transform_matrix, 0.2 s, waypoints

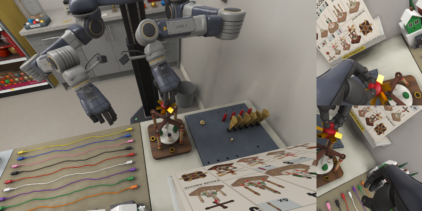R 513 -172 268, 0 0 -100, 86 51 0, 17, tips 15 31 124, 24 63 126, 6 63 125, -10 40 66, -21 39 60. L 503 45 286, -1 1 -100, -95 -32 1, 6, tips 15 -35 124, 24 -57 126, 6 -56 125, -10 -43 56, -22 -42 51. Base. Camera 883 -16 708, -65 5 -76, 19 98 -9
right matrix: -0.508 0.862 -0.001 0.513 0.862 0.508 0.003 -0.172 0.003 0.001 -1.000 0.268; gripper: 0.017; thumb: 0.015 0.031 0.124; index: 0.024 0.063 0.126; middle: 0.006 0.063 0.125; ring: -0.010 0.040 0.066; little: -0.021 0.039 0.060
left matrix: 0.323 -0.946 -0.010 0.503 -0.946 -0.323 0.008 0.045 -0.011 0.007 -1.000 0.286; gripper: 0.006; thumb: 0.015 -0.035 0.124; index: 0.024 -0.057 0.126; middle: 0.006 -0.056 0.125; ring: -0.010 -0.043 0.056; little: -0.022 -0.042 0.051
base: 0.000 0.000 0.000

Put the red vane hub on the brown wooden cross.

right matrix: -0.509 0.861 -0.004 0.513 0.861 0.509 0.004 -0.172 0.005 -0.002 -1.000 0.268; gripper: 0.016; thumb: 0.014 0.031 0.124; index: 0.024 0.063 0.125; ring: -0.010 0.041 0.065
left matrix: 0.323 -0.946 -0.013 0.502 -0.946 -0.323 0.009 0.045 -0.013 0.010 -1.000 0.278; gripper: 0.000; thumb: 0.017 -0.053 0.118; index: 0.022 -0.046 0.121; middle: 0.006 -0.049 0.122; little: -0.021 -0.041 0.051
